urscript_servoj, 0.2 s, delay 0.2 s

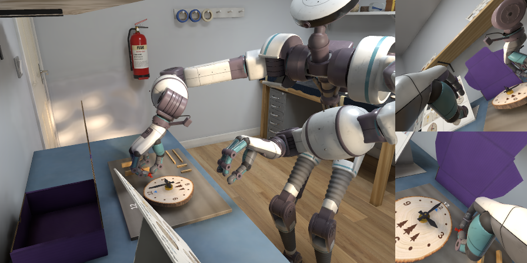R joints 103 53 -77 108 46 -77 67, 793 -236 52, 0 0 -100, 98 -17 0, 0, tips 24 43 133, 27 70 135, 9 55 79. L joints -52 143 54 132 -20 -91 117, 702 37 126, 81 -10 -58, -57 8 -82, 31, tips 21 -32 153, 30 -83 155, 6 -84 154. Torso joints 386. Base. Camera 1281 524 551, -64 -67 -37, -72 70 -2
servoj([1.8050, 0.9240, -1.3367, 1.8914, 0.8001, -1.3417, 1.1736]) # right
rq_move(255) # right
set_thumb([0.024, 0.043, 0.133]) # right
set_index([0.027, 0.070, 0.135]) # right
set_middle([0.009, 0.055, 0.079]) # right
servoj([-0.9145, 2.4928, 0.9345, 2.3104, -0.3544, -1.5960, 2.0336]) # left
rq_move(189) # left
set_thumb([0.021, -0.032, 0.153]) # left
set_index([0.030, -0.083, 0.155]) # left
set_middle([0.006, -0.084, 0.154]) # left
set_torso([0.386])
set_base([0.000, 0.000, 0.0000])

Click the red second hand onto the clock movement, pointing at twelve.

servoj([1.8689, 0.9214, -1.3368, 1.8264, 1.1628, -1.0552, 0.4614]) # right
rq_move(254) # right
set_thumb([0.025, 0.049, 0.131]) # right
set_index([0.028, 0.064, 0.132]) # right
servoj([-0.9142, 2.4924, 0.9347, 2.3098, -0.3536, -1.5948, 2.0338]) # left
set_index([0.030, -0.083, 0.154]) # left
set_middle([0.006, -0.084, 0.155]) # left
set_base([0.000, 0.000, -0.0003])
